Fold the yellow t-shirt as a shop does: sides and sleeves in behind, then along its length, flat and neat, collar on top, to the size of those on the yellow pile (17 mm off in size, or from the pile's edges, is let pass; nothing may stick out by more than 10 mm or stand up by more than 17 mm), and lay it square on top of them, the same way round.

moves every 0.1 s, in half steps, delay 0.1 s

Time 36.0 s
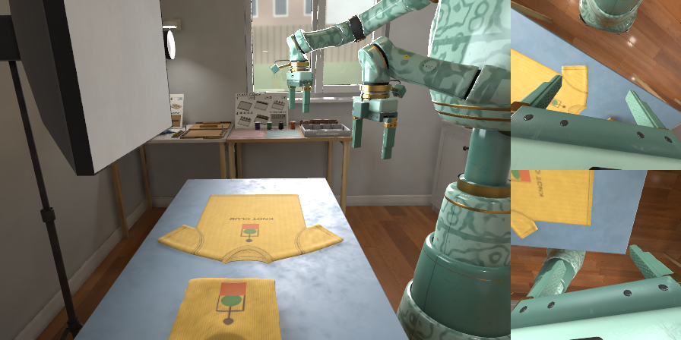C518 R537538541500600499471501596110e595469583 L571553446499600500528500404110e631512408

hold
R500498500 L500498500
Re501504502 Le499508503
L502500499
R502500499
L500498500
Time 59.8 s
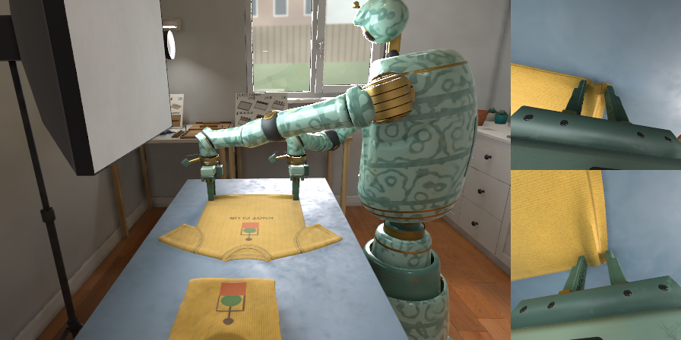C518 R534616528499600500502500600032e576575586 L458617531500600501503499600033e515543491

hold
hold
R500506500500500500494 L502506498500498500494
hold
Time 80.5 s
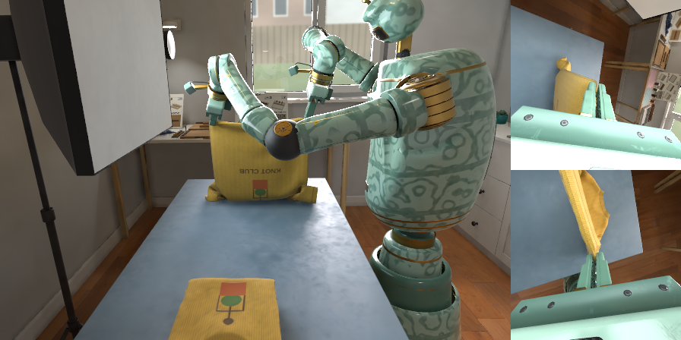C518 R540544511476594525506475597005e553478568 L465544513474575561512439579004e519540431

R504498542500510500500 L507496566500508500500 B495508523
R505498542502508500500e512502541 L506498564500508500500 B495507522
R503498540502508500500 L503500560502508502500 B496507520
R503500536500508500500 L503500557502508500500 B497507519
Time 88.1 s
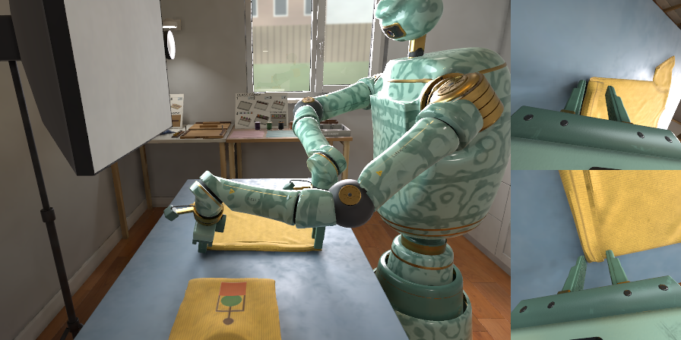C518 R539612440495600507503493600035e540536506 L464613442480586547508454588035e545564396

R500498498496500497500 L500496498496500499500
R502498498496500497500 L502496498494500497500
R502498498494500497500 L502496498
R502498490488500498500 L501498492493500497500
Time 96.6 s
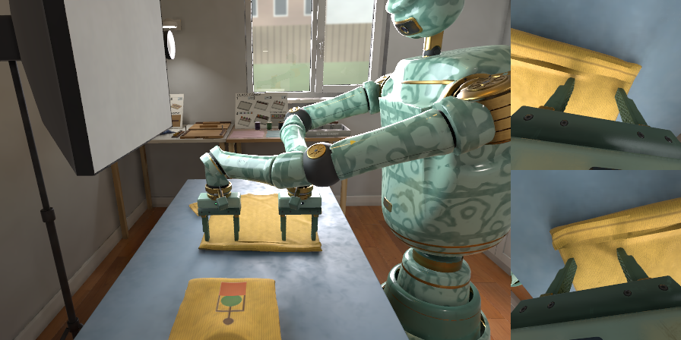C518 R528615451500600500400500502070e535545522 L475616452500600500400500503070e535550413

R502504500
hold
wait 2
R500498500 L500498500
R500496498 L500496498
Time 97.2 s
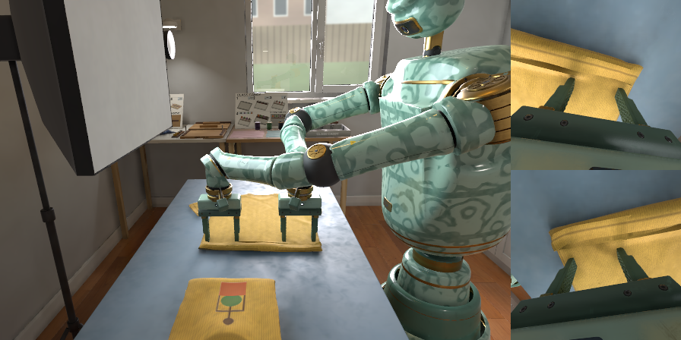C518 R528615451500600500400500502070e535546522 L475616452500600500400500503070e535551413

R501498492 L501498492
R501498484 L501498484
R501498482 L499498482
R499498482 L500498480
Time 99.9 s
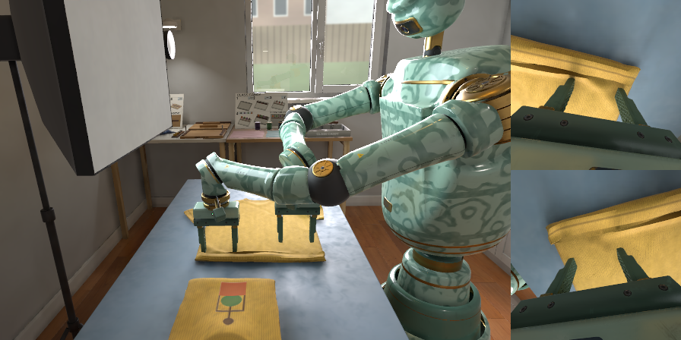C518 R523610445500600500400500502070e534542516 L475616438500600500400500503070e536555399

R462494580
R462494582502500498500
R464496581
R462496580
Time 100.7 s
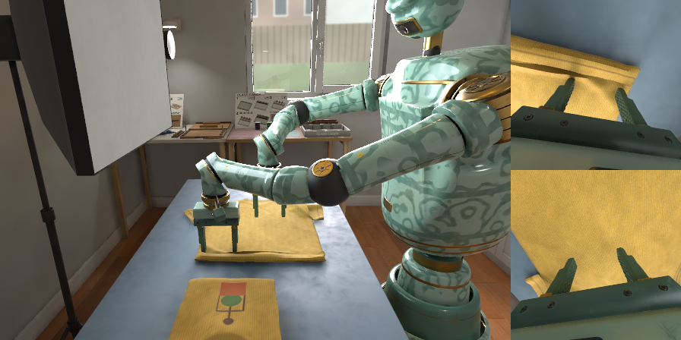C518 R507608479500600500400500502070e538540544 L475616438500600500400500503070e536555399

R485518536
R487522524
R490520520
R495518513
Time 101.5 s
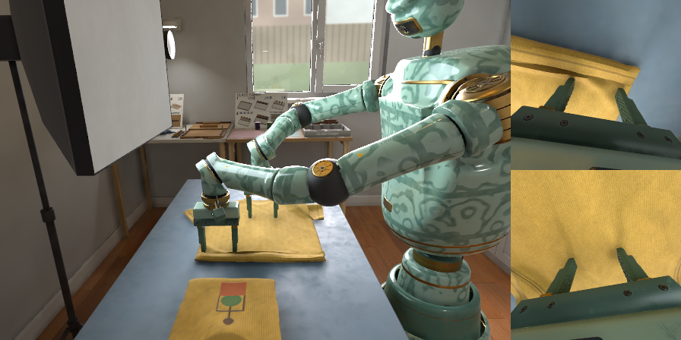C518 R504615486500600500400500502070e540544547 L475616438500600500400500503070e535555399

R502508500
R502508500
hold
hold
L499500494
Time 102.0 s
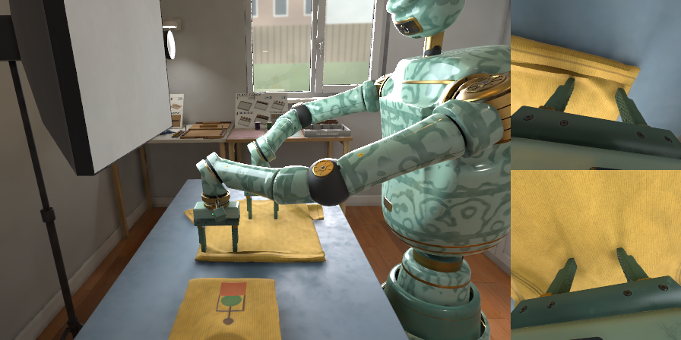C518 R504616486500600500400500502070e540544547 L475616438500600500400500503070e536555399

L501498486
L500498480
L500500480
L499500482
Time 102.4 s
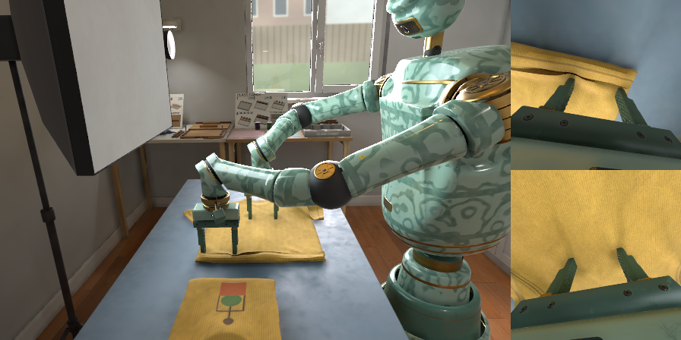C518 R504616486500600500400500502070e540544547 L475616435500600500400500503070e536555396

L500500480
L500500480
L498500479
L497500481
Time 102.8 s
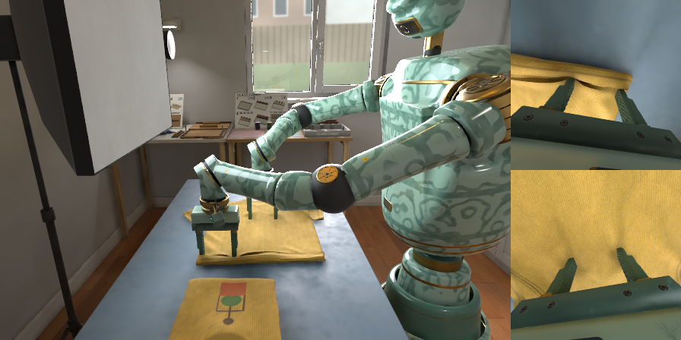C518 R504616486500600500400500502070e540544547 L475616430500600500400500503070e536556392

L499500482
L499500482
L500500480
L499500482
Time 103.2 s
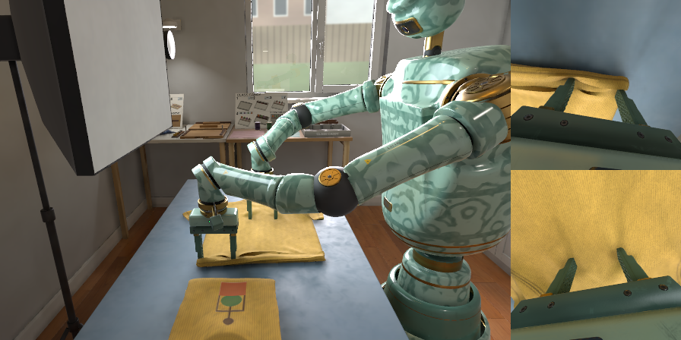C518 R504616486500600500400500502070e540544547 L475616427500600500400500503070e536556390

L499500484
L500500490
L501500496
hold
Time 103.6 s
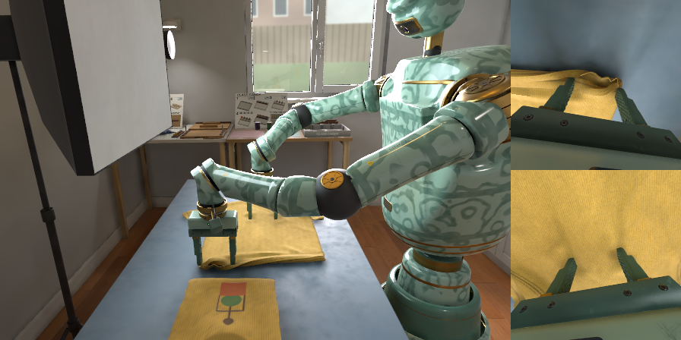C518 R504616486500600500400500502070e540544547 L475616424500600500400500503070e537557388

hold
L501500492
L503500484
L504500480
L504500480500498500500
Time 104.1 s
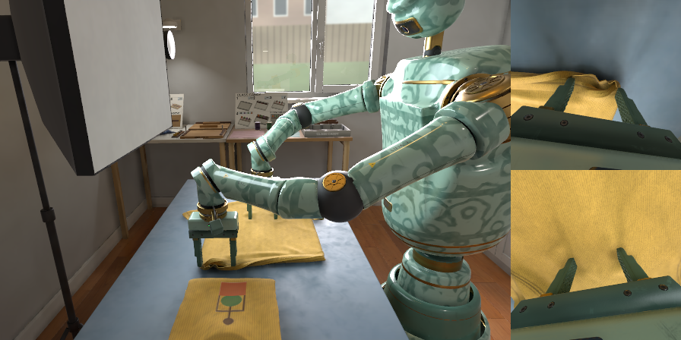C518 R504616486500600500400500502070e540544547 L476616421500600500400500503070e538557385

L503500482
L504500480
L506500481
L505498483
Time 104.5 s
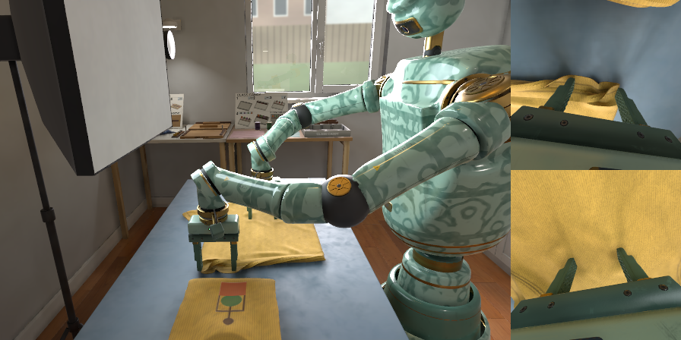C518 R504616486500600500400500502070e540544547 L477616418500600500400500502070e539558381

L504500480
L504500480
L503500482
L503498482e504494480
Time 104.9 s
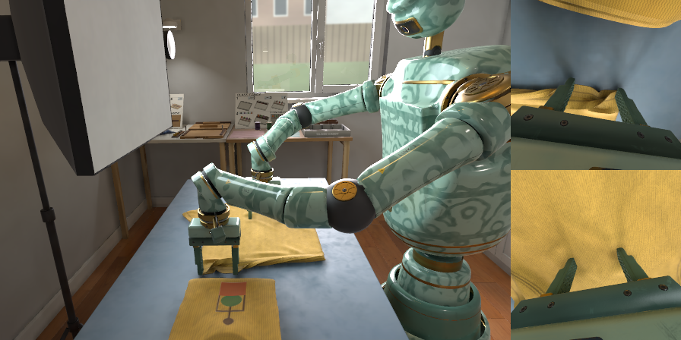C518 R504616486500600500400500502070e540544547 L477616413500600500400500502070e540558378

L503488486
L500478488
L501484494
hold
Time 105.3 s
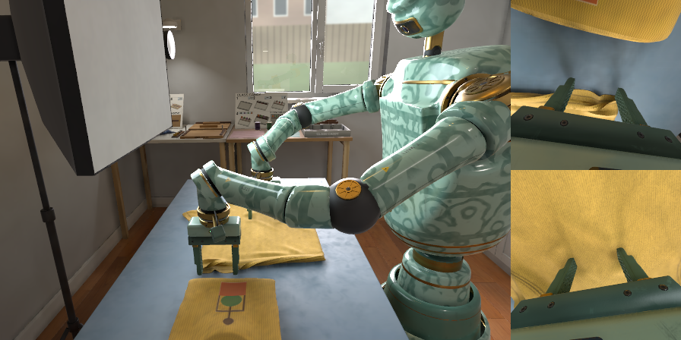C518 R504616486500600500400500502070e540544547 L478613411500600500400500502070e540557375

L500500500
hold
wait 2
L513484507500500500480
L526470513
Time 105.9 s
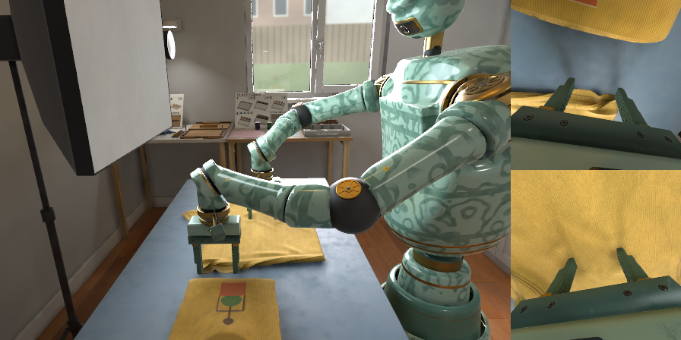C518 R504616486500600500400500502070e540544547 L478613411500600500400500502070e540557374

L532464514
L535466517
L552478526
L569492535
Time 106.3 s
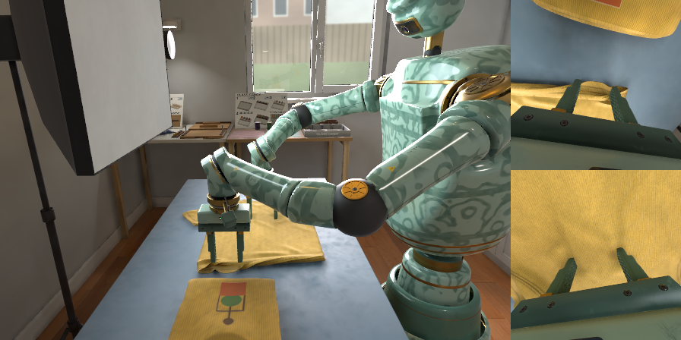C518 R504616486500600500400500502070e540544547 L485606415499600500400499502050e542556368

L580500540
L580500542
L580500542
L582502542
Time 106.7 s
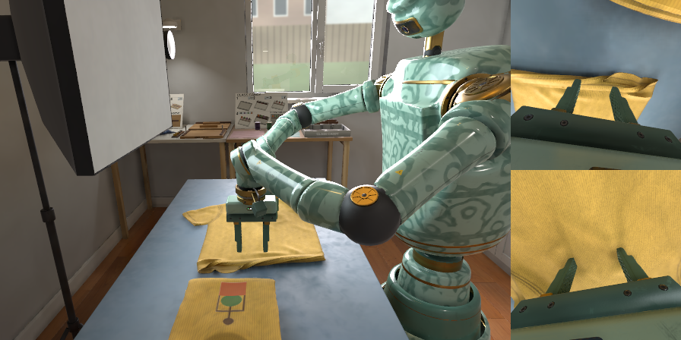C518 R504616486500600500400500502070e540544547 L500605422499600500400499502050e544557365

L582502540
L582500542
L580500542e502510509
L576502539
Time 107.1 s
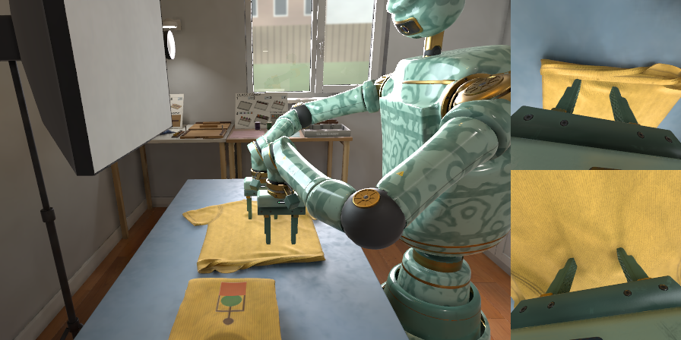C518 R504616486500600500400500502070e540544547 L519605431499600500400499502050e545558365

L557514533500502500500
L530524522
L519528518
L517528516
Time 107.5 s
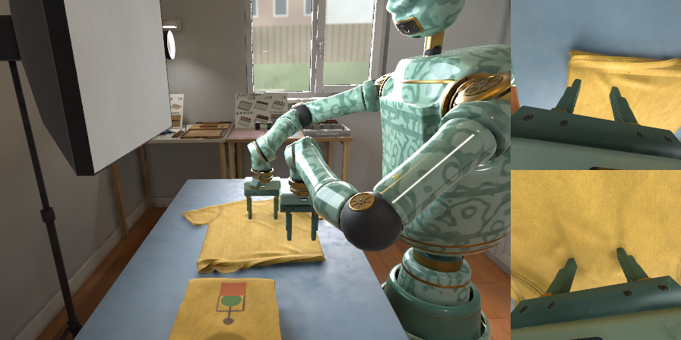C518 R504616486500600500400500502070e540544547 L530609438499600500400499503050e546562368

L510518510
hold
hold
hold
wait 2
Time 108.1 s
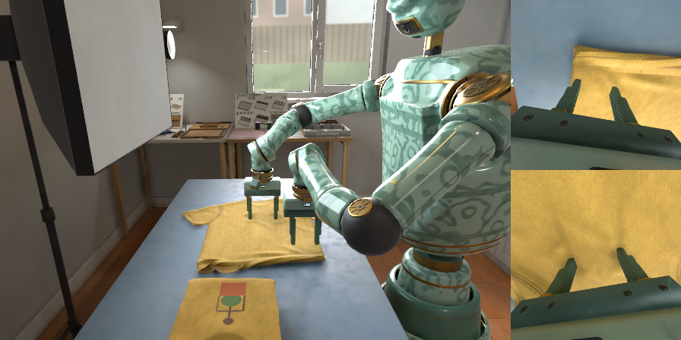C518 R504616486500600500400500502070e540544547 L531612439500600500400499503050e546563369

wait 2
L500506498
L501512494
L501514492
L501514492
L501514492
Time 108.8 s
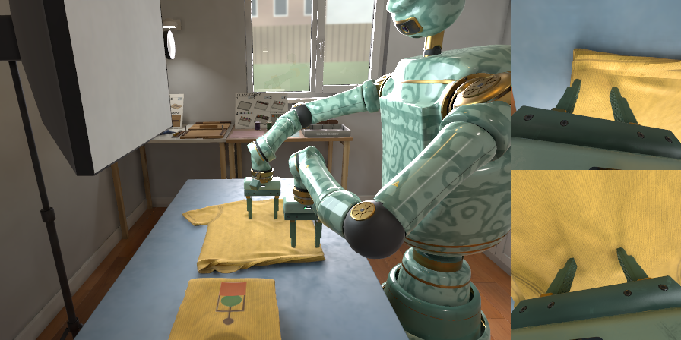C518 R504616486500600500400500502070e540544547 L532614438500600500400500503050e548565368

L501514492
hold
hold
hold
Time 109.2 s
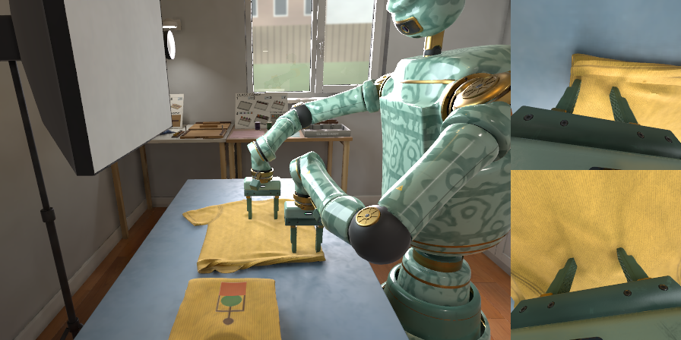C518 R504616486500600500400500502070e540544547 L532616437500600500400500503050e549566367

hold
L499500494
L498500487
L497500483
L497500481
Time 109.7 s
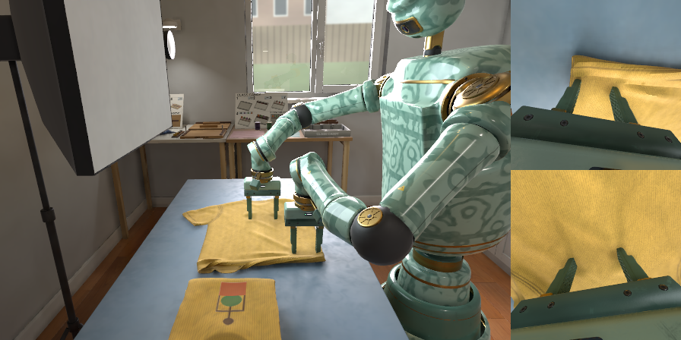C518 R504616486500600500400500502070e540544547 L532616435499600500400499503050e550566365

L497502483
L499502484
L499500484
L497500483
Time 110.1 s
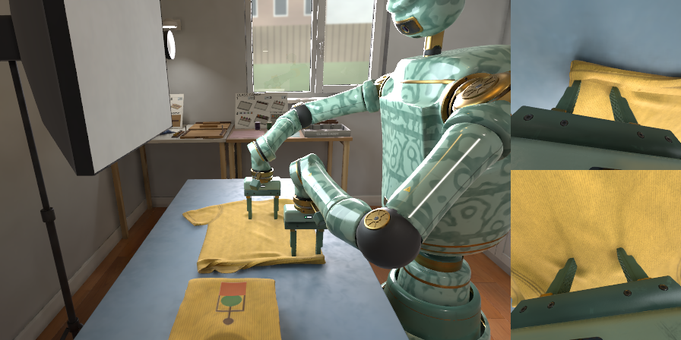C518 R504616486500600500400500502070e540544547 L531616432499600500400499503050e551565363

L497500483
L497500483
L497500483e510504488
L497500483
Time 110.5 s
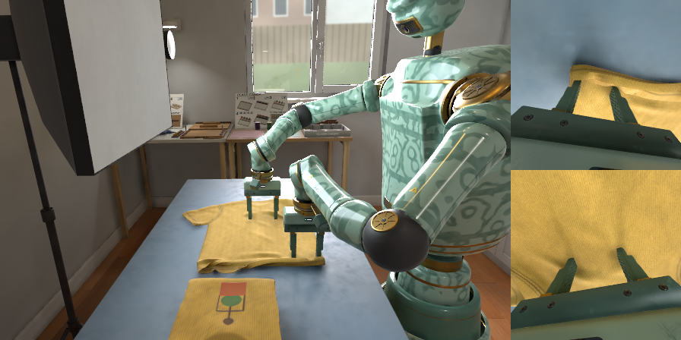C518 R504616486500600500400500502070e540544547 L531616428499600500400499503050e553564360

L497500483
L499500485
L500500490
hold
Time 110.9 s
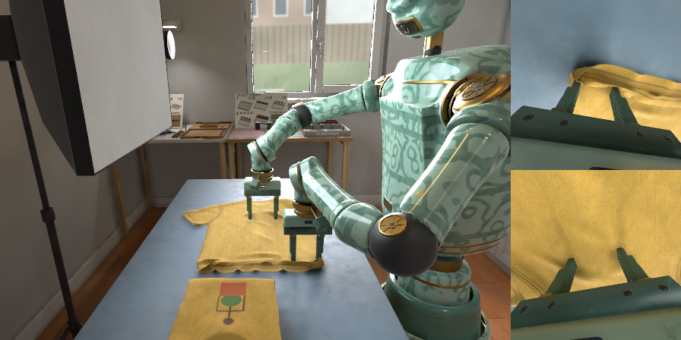C518 R504616486500600500400500502070e540544547 L530616425499600500400499503050e555564357

hold
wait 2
L499500494
L497500485
L497502481
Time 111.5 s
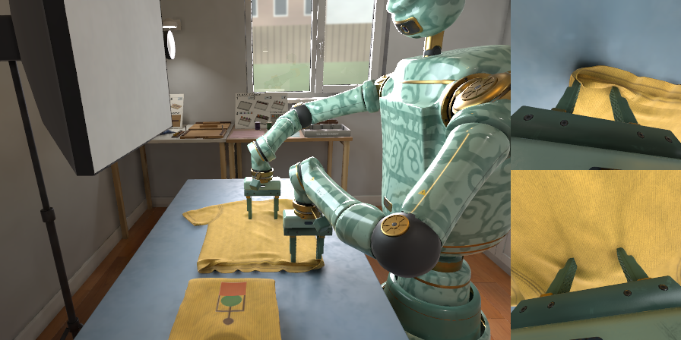C518 R504616486500600500400500502070e540544547 L530616423500600500400499503050e555564355

L497502481
L497500481
L498500479
L498500479
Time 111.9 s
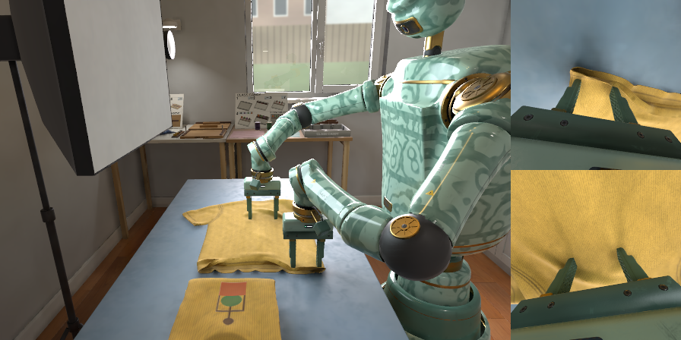C518 R504616486500600500400500502070e540544547 L530616419500600500400500503050e557563352

L498500479
L497500481
L497500481
L497502481
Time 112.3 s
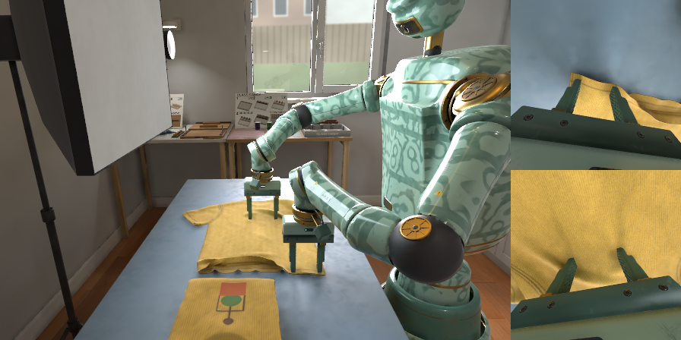C518 R504616486500600500400500502070e540544547 L529616415499600500400499503050e559562349

L497502481
L497500481
L497498481
L499486485
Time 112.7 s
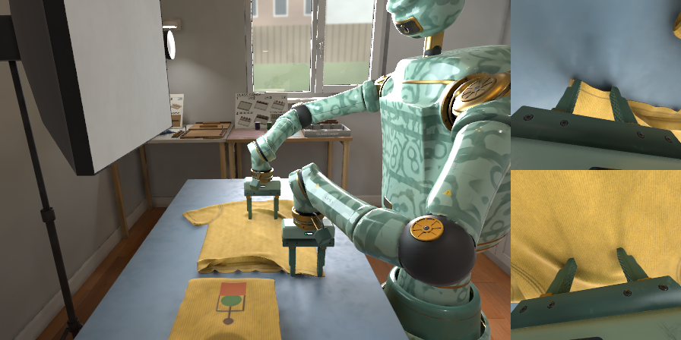C518 R504616486500600500400500502070e540544547 L529616411500600500400500503050e561561347

L500474490
L499480496
hold
L500500500
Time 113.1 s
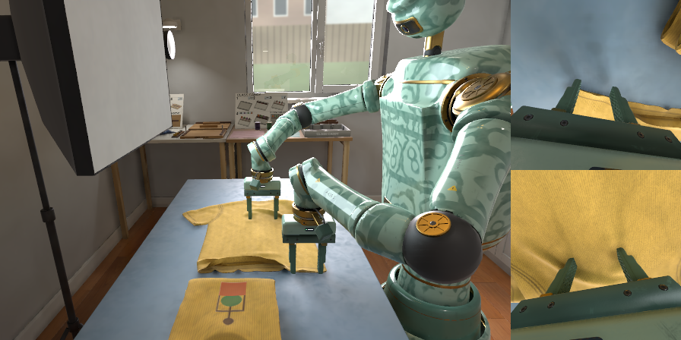C518 R504616486500600500400500502070e540544547 L528613410500600500400500503050e561559345

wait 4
L484488511
L465476524500498498500
L458470529
L458474529
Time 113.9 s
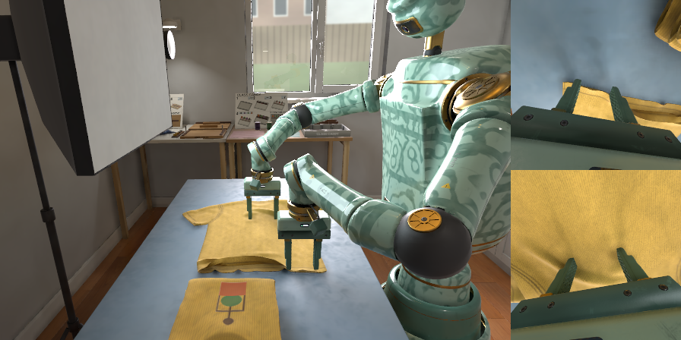C518 R504616486500600500400500502070e540544547 L524610413500600500400500502050e555557349

L447482533
L434492534e464506552
L426496537
L426498537
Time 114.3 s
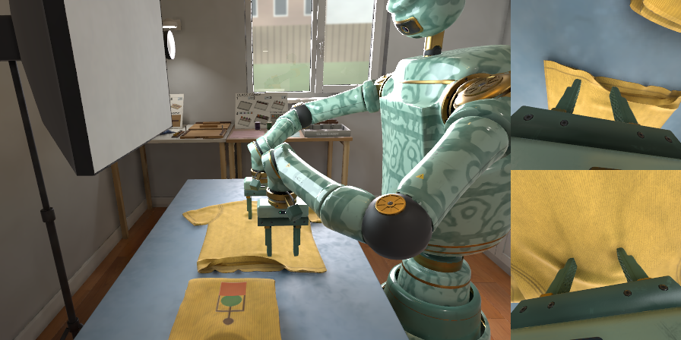C518 R504616486500600500400500502070e540544547 L512607420501600500400501502050e547557360

L424496536
L426498537
L426498537
L426498537
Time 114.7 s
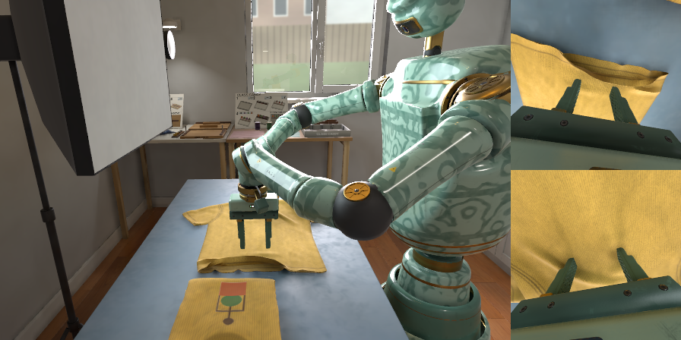C518 R504616486500600500400500502070e540544547 L496606428501600500400501502050e540556374

L424496536
L428498535
L448512527
L468524516
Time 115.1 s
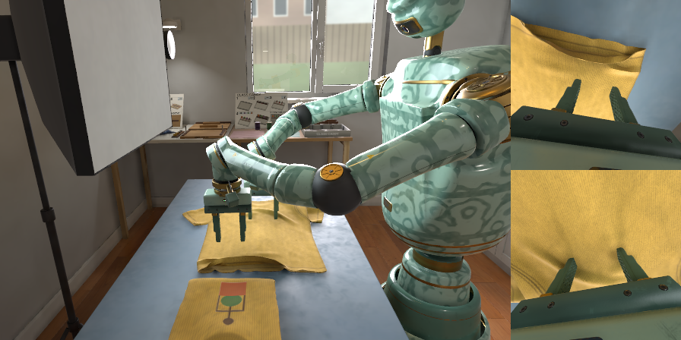C518 R504616486500600500400500502070e540544547 L480606435501600500400501502050e535552390

L478530510
L482528509
L488518508
L495506503
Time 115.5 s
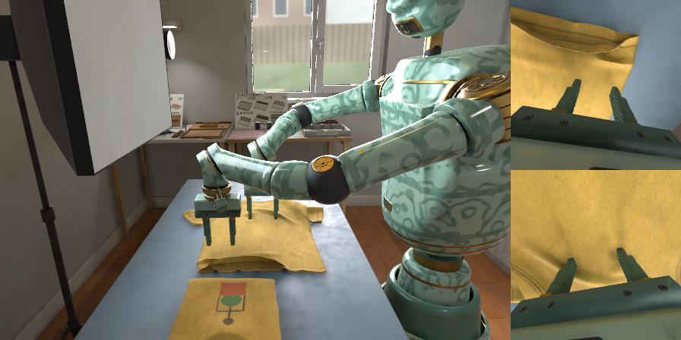C518 R504616486500600500400500502070e540544547 L476611438501600500400501502050e534552396

hold
hold
L507506495500500500505
L516510493
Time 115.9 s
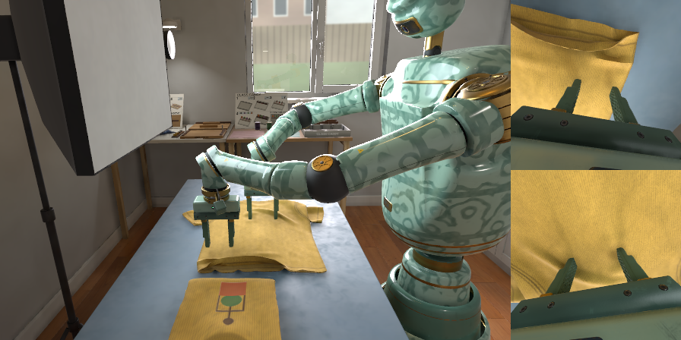C518 R504616486500600500400500502070e540544547 L476612438500600500400500502050e535553396

L520514490
L518512491
L518514489
L516512489
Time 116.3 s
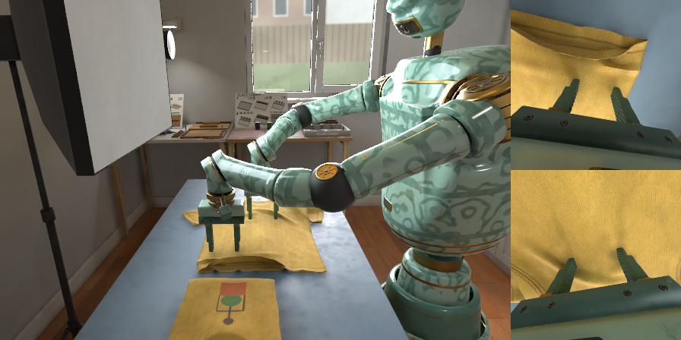C518 R504616486500600500400500502070e540544547 L480615436500600500400500502055e536556391

L511508486
L503502484
L499500482
L499500482
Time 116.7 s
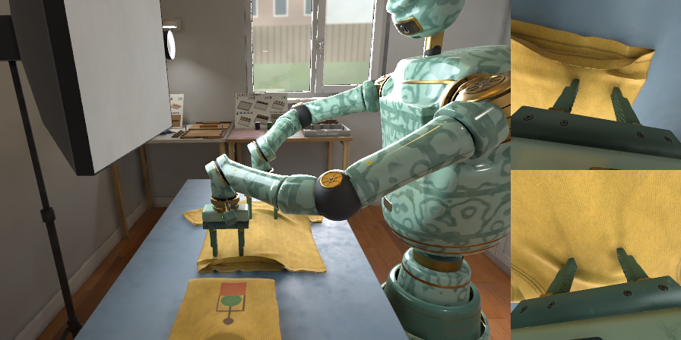C518 R504616486500600500400500502070e540544547 L482616433500600500400500502055e537557388

L499500482
L499500482
L499500482
L499500482
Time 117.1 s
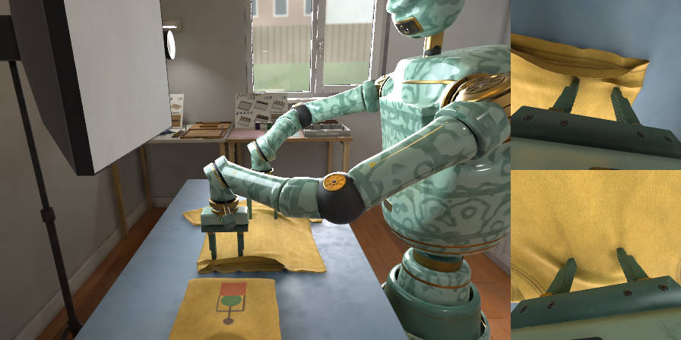C518 R504616486500600500400500502070e540544547 L482616429500600500400500502055e538558384

L500500480
L500500480
L500500480
L499500482
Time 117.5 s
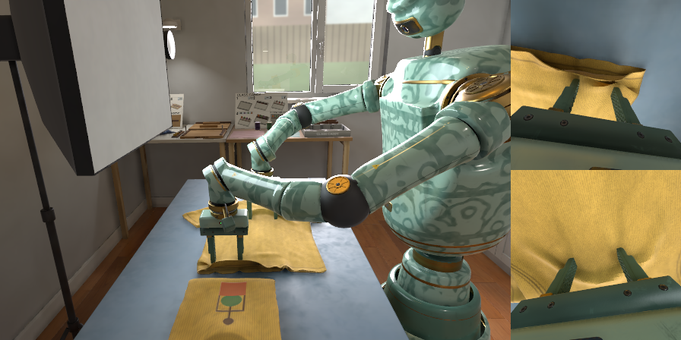C518 R504616486500600500400500502070e540544547 L481616425500600500400500502055e539558381

L499500482
L499500482
L499500482
L499500482
